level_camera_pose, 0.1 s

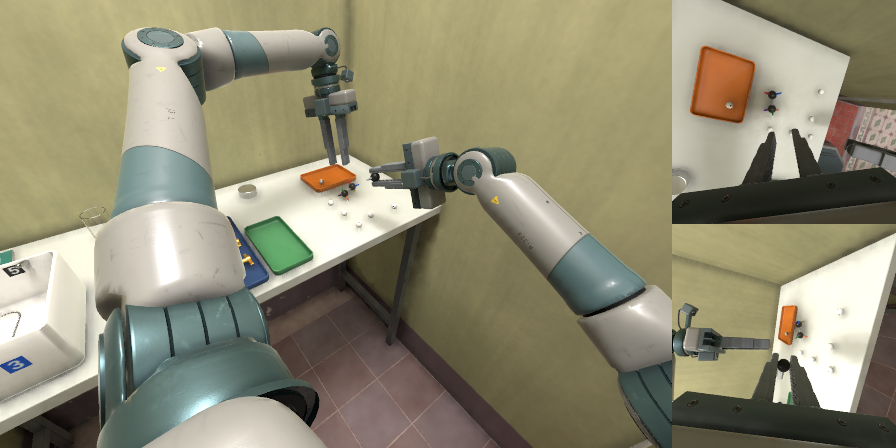R 98 306 592, -52 42 74, 24 91 -35, 21. L 8 314 705, 17 98 -14, 84 -22 -50, 30. Camera 1253, 0 60 80, 100 0 0
R525576398448542574524591465021 L502578426517598486584478450030

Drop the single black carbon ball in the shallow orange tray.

R525576398448542574524591465000 L508573413522595476571468437030
